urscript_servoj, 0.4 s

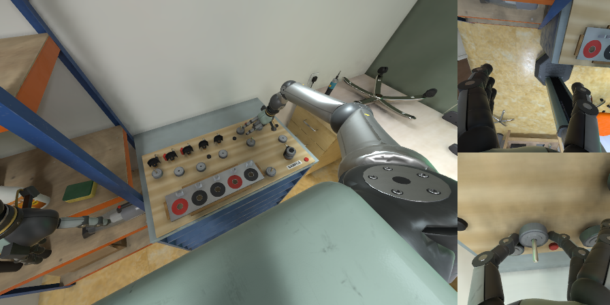R joints 58 55 -66 59 -59 -10 -6, 647 -495 890, 33 5 -94, -2 100 5, 46, tips 0 -33 145, 23 102 130, 0 31 147, -23 102 130. L joints 137 68 -129 142 -81 14 -111, 347 312 1105, 0 0 -100, 0 -100 0, 126, tips 0 76 145, 23 -74 147, 0 -74 147, -23 -74 147. Torso joints 838. Base. Camera 120 -32 1555, 52 -25 -81, -43 -90 0
servoj([1.0109, 0.9551, -1.1442, 1.0328, -1.0272, -0.1726, -0.1029]) # right
rq_move(161) # right
set_thumb([0.000, -0.033, 0.145]) # right
set_index([0.023, 0.102, 0.130]) # right
set_middle([0.000, 0.031, 0.147]) # right
set_ring([-0.023, 0.102, 0.130]) # right
servoj([2.3921, 1.1890, -2.2545, 2.4735, -1.4113, 0.2464, -1.9380]) # left
rq_move(0) # left
set_thumb([0.000, 0.076, 0.145]) # left
set_index([0.023, -0.074, 0.147]) # left
set_middle([0.000, -0.074, 0.147]) # left
set_ring([-0.023, -0.074, 0.147]) # left
set_torso([0.838])
set_base([0.000, 0.000, 0.0000])

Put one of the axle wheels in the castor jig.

servoj([1.0342, 1.0107, -1.1335, 1.1478, -1.0832, -0.1908, -0.0359]) # right
rq_move(193) # right
set_thumb([0.000, -0.028, 0.144]) # right
set_index([0.023, 0.093, 0.137]) # right
set_middle([0.000, 0.024, 0.145]) # right
set_ring([-0.023, 0.093, 0.137]) # right
servoj([2.3930, 1.1905, -2.2544, 2.4754, -1.4122, 0.2463, -1.9375]) # left
